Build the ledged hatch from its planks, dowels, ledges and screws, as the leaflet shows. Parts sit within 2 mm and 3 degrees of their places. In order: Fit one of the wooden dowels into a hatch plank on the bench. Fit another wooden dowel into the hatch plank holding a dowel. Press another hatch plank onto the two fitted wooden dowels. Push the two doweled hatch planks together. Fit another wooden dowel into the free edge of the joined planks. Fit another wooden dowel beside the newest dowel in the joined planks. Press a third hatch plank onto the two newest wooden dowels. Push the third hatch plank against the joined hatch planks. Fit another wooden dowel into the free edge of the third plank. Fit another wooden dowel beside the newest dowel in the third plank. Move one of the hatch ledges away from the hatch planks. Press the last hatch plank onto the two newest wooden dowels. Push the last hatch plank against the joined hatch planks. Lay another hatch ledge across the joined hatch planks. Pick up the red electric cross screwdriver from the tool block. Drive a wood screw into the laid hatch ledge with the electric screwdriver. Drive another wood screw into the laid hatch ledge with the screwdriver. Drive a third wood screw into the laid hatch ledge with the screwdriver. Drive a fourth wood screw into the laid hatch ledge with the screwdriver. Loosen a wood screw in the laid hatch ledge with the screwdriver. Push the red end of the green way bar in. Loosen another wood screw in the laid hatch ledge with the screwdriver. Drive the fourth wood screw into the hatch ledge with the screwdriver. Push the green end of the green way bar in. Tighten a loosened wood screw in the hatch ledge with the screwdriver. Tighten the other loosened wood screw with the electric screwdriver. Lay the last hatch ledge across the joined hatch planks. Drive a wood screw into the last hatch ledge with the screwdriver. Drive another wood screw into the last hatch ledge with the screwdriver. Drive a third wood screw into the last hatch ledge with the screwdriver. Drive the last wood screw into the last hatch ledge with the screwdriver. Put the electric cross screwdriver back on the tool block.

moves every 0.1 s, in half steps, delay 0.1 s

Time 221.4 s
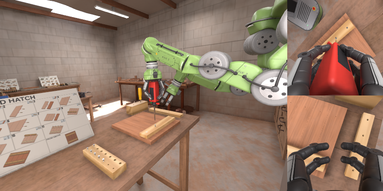C511 R532558467456588518538501592024t518480630i518520631m482520631r482480631e629527430 L511534418503600501400503494018t520516644i518482645m482483645r482518645e564496369

R520496577485508463500
R519498573485508463500
R516498560487506469500
R513498544489504478500
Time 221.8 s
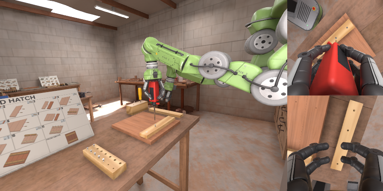C511 R537558484484599507544500590024t518480630i518520631m482520631r482480631e611513444 L511534418503600501400503494018t520516644i518482645m482483645r482518645e564496369

R510498534492504484500
R509498526495504488500
R508498522497502490500
R507498518495502491500 L503496497
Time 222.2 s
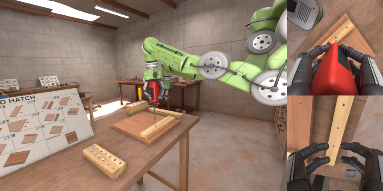C511 R538558491495600502546500589024t518480630i518520631m482520631r482480631e607508449 L511534418503600501400503494018t520516644i518482645m482483645r482518645e564496369

R505498512
R504498505500500497500
hold
R502496496500500500500
